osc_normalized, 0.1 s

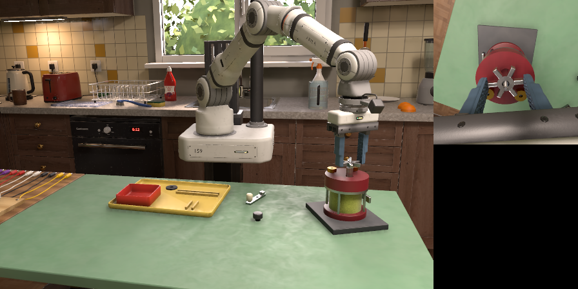R 580 424 157, 0 0 -100, 48 -88 0, 51. Base. Camera 1568 271 438, -96 -17 -24, -17 99 -2

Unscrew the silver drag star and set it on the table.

[0.000, 0.000, 0.000, 0.000, 0.000, 0.000, -0.20, 0.000, 0.000, 0.000]
